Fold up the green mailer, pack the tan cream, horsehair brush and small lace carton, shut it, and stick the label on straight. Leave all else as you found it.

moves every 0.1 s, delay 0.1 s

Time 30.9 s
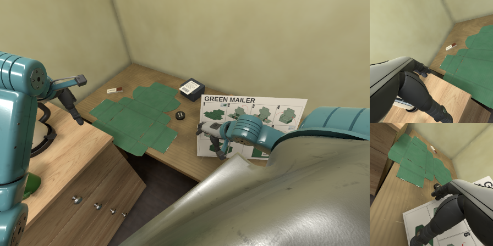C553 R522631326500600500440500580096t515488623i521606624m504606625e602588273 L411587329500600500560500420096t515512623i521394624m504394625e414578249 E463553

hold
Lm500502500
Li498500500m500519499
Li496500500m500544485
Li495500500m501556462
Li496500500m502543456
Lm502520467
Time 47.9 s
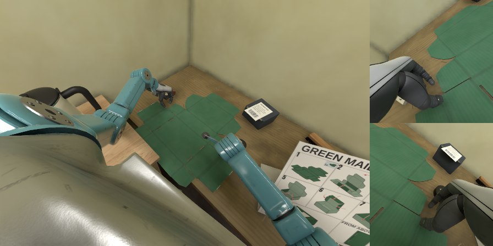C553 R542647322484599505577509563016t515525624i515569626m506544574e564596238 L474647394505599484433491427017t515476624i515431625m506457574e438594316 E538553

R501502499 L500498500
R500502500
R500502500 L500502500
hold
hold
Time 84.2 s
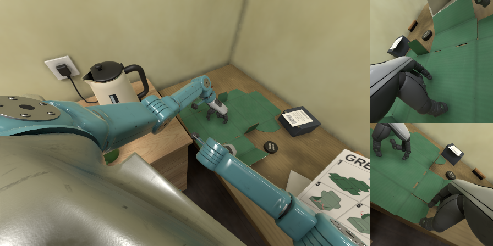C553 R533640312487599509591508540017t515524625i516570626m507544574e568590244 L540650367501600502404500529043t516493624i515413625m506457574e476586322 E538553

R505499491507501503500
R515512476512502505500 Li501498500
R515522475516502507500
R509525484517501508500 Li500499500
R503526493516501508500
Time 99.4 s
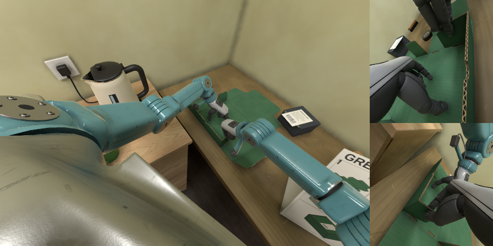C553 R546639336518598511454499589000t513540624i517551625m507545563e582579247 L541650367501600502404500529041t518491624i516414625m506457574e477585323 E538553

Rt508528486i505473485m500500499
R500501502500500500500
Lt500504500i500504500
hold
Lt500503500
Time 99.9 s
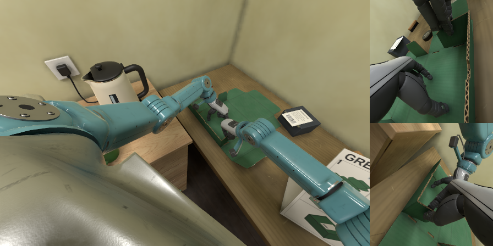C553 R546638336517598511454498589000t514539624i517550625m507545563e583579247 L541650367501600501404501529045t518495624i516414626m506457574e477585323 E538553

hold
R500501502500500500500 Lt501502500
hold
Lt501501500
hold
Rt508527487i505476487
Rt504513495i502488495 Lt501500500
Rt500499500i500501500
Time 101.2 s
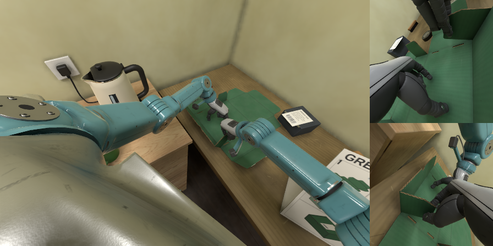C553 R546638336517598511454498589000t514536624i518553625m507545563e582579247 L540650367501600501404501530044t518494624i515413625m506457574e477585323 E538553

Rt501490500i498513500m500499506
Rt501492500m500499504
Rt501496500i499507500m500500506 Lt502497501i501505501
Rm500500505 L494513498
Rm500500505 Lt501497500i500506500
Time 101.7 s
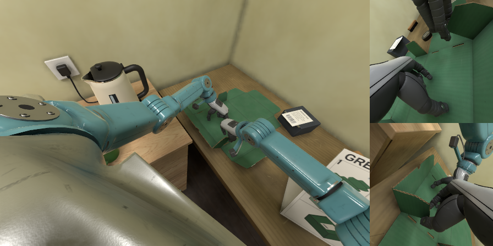C553 R546638336517598511454498589013t515526624i516566625m507544568e582579247 L540650367501600502404500530044t518493624i515413625m506457574e477585323 E538553

L495513498
R501501501m500500502
R512504505499500497500
R530508512500501494500 Li501507501
R541508518502500493500
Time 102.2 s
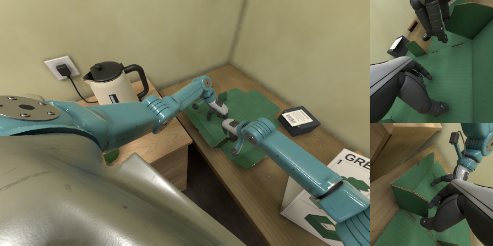C553 R549639337520597511454500589014t515526624i515568625m507543574e582578248 L540650367501600502404500530044t517493624i515412625m506457574e477586323 E538553

R542505521503500494500 Li501508501
R541502522503500495500 Lt502497500
R540502522503500495500
R531502516502500496500 Li501508500
R515501509
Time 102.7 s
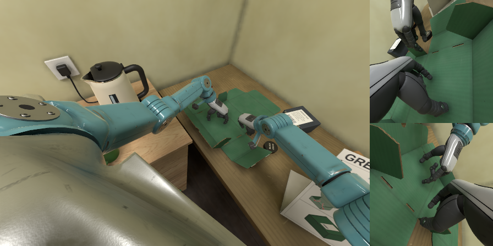C553 R571641347530594515455500589014t515526624i515568625m507543574e581574252 L540650367501600501404501530044t518493624i515413626m506457574e476586323 E538553

Lt502496500i501509500
hold
hold
hold
hold
R499502500 Lt502495501i501510500
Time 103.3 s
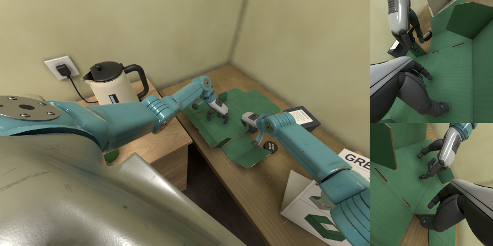C553 R573641349531594516455500589014t515526624i515568625m507543574e579573253 L540650367501600501404501530044t518493624i515413625m506457574e476586323 E538553

hold
R500502501
Lt502494500
hold
L500501501500500500500
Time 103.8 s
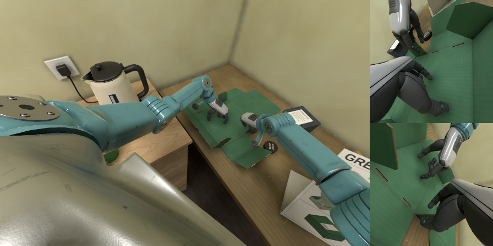C553 R573641348531594516455500589014t515526624i515568625m507543574e579573253 L540650367501600502404500530043t518493624i515413625m506457574e477586323 E538553

L498502500500500501500
L496503496499499502500t500497500
L495503488499494503500t498503500i500503499
L497503480499489503500t496504500i500501500
L499504476499487502500t497504500i500498500
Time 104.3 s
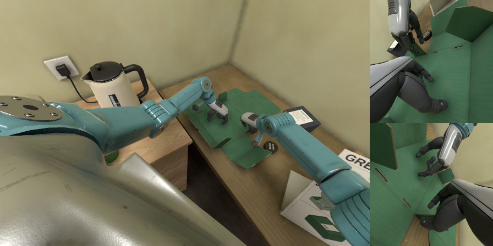C553 R573641348531594516455500589014t515526624i515568625m507543574e579573253 L539650364499600501403499524035t518489624i515422625m506457574e474589320 E538553

L500504476499487502500i500496501
L496504477499489501500i500494501
L492504478499492501500i501493501
L489505484i501494500
L489505489i502496500
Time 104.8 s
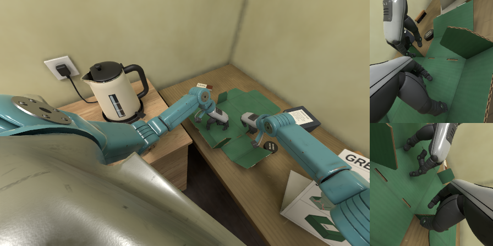C553 R573641348531594516455500589014t515526624i515568625m507543574e579573253 L538650353499600500400499505041t516492624i514415626m506457574e464600309 E538553

L489505492t500501500
L488505493t500503500
L488505493
L489505494t501505500i501501500
L492505496i501502500
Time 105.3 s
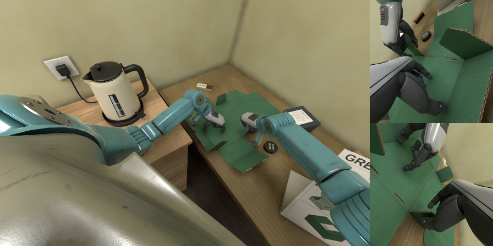C553 R573641348531594516455500589014t515526624i515568625m507543574e579573253 L533650350498600500400498505041t514489624i515412625m506457574e459603306 E538553

Lt502506500
Lt501506500i500502500
Lt501507500i500503500
L498504500t502510500i500500501
L502503502t502517499i500493500
L504502504500501501500t502524498i500485500
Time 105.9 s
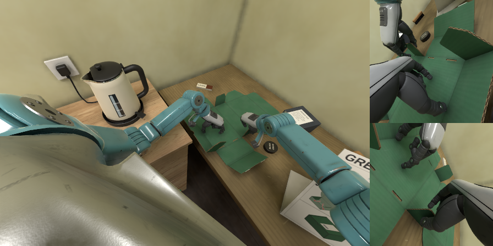C553 R573641348531594516455500589014t515526624i515568625m507543574e579573253 L532650349498600499400498505042t515491624i516413625m506457574e457603306 E538553

L503501507500507501500t502526495i500483499
L500500509500513500500t501521493i500487497
L499498510500516500500t500510495i500491496
L499497510500516500500t499496502i500497499
L499496510500516499500t499490505i500499500
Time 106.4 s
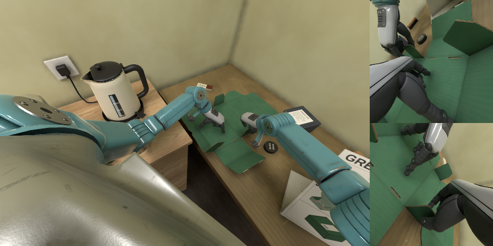C553 R573641348531594516455500589014t515526624i515568625m507543574e579573252 L533650352497600499402497521079t517520619i516397625m506457574e461599311 E538553

L499496509500516499500i500501500
L499497509500516500500t499494502
L499498508500514500500
L499503505499508500500
L500509501500503500500
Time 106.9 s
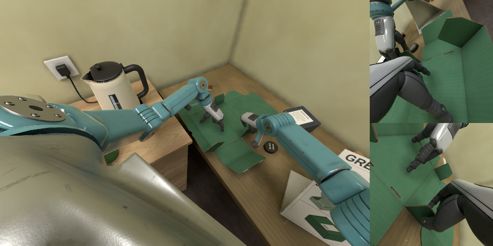C553 R573641348531594516455500589014t515526624i515568625m507543574e579573252 L532648357498600500412498547069t515510624i516397624m506457574e467591320 E538553

L500510500
L500507500500500500500
hold
hold
Lt500499500i499501500
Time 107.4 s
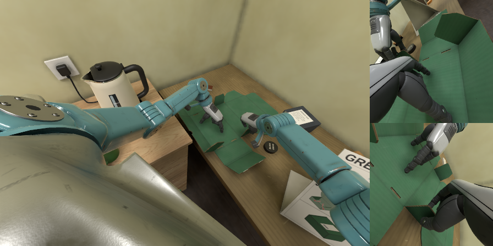C553 R573641348531594516455500589014t515526624i515568625m507543574e579573253 L532651358499600499413499550069t515510624i516396624m506457574e469590321 E538553

hold
L499506500
L500509500t500498501
L500511500
L499512500i499503501
L499512500i498505501
L499513500t499497501i498506502
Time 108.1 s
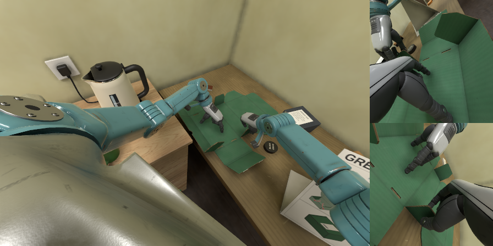C553 R573641348531594516455500589014t515526624i515568625m507543574e579573253 L533651358500600499414500550069t516511623i516397624m506457574e470590321 E538553

Li498508502
Lt498496501i498509502
Li498510502
L498514500t498495501
Lt497494501i497511502
Li497512502
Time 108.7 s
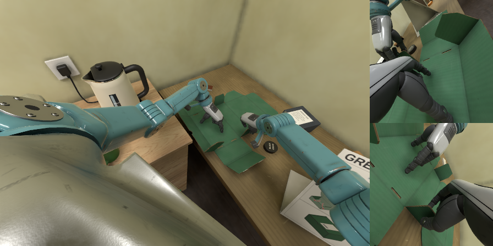C553 R573641349531594516455500589014t515526624i515568625m507543574e579574253 L533651358501600499414501550070t516512623i516398625m506457574e471589322 E538553

Lt497493502
Lt497492502i497513502
Li498514502
Rt500501500 Lt498491502
R507502502500499500500t500505500i500496500 Lt498490502
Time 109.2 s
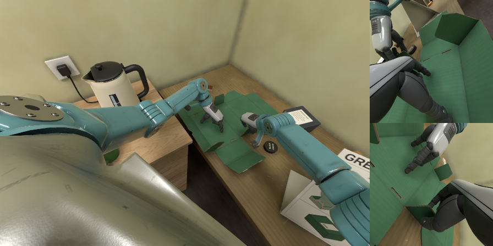C553 R573641349531594516455500589014t515526624i515568625m507543574e579573253 L533651358501600499414501551070t515512623i515399625m506457574e471590322 E538553

R515502502
R515502502500499500500t500505500 Lt498489502
Rt500504500i500496500
R502502502t500504500i500496500 Lt497490502
Rt500504500i500496500 Lt497491501
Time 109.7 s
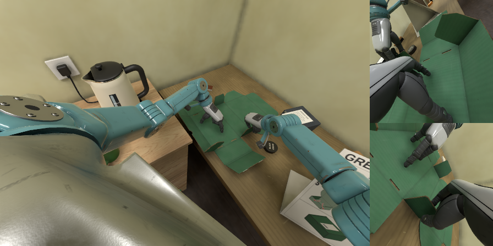C553 R577641349531594517453500588006t515532624i515563625m507543574e580573253 L533651358501600499414501551070t515512623i515399625m506457574e470590321 E538553

Rt500504500i501496500 Lt497492501
Rt500504500i501496500
Rt500504500i501496500
Rt500504500i500496500
Rt500504500i500496500
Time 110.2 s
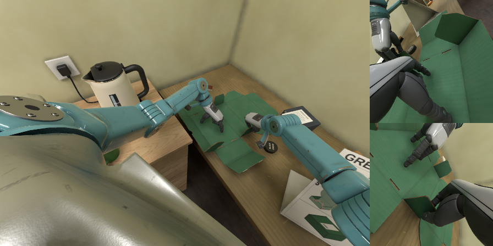C553 R577641349531594517453500588000t515538624i516557625m507543574e580573253 L533651358500600499414501551068t515510623i515399625m506457574e471589322 E538553

Rt500505500i500496500
Rt500501500
Rt501512495i502488495m500500498
Rt502523489i504478489m500500497
Rt504529485i506473485
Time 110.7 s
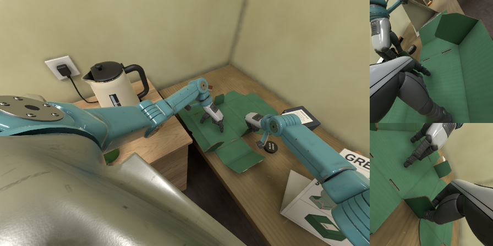C553 R577641349531594517453500588000t515540624i516554625m507543573e580573253 L533651358500600499414501551068t515510623i515399625m506457574e471589322 E538553

Rm500500497 Li497514503
R501502502t503527487m500500497
Rm500500497
Rm500500497 Li498514502
hold
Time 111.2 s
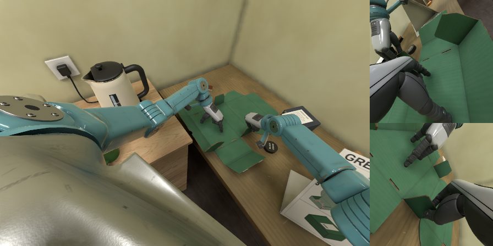C553 R577641349531594517453500588000t516542624i516553625m507544569e580573253 L533651358500600499414500551067t515510623i515399625m506457574e471589322 E538553

Rm500500497
hold
Rm500500497
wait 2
Rm500501498 Li499514502
R499500501
R495495499
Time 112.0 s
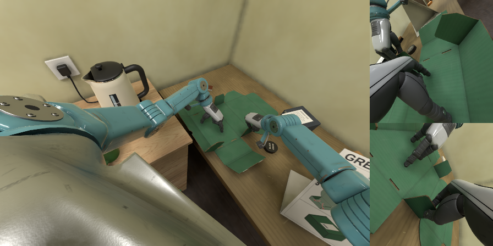C553 R577641349531594517453500588000t516542624i516553625m507544564e580573253 L533651358500600499414501551067t515510623i515399625m506457574e471589322 E538553

R491492497
R488492496500500499500 L497514501
R486492495
R484493494500500499500
R482495493
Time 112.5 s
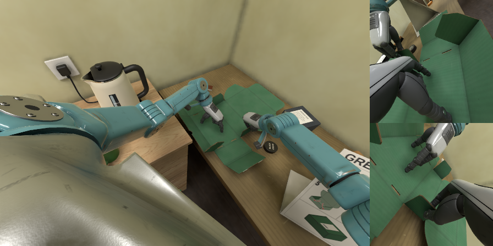C553 R573638347532593517453500589000t515542624i516553625m507545563e584573250 L533651358500600499414501551067t515510623i515399625m506457574e470589321 E538553

R482496493500499500500
R482498493500500500500
R481500495499502499500
R480502497498504499500
R479504500497507499500
